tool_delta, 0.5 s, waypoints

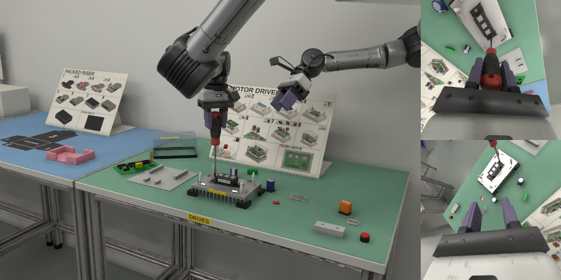R 221 243 1242, -59 69 -41, -36 23 91, 42. L 18 286 1164, 1 100 -1, -95 0 -31, 33. Base. Camera 1349, 0 28 96, 100 -1 0

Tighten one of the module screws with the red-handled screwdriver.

R500500500500500500500 L503499504500499631487 B500500500
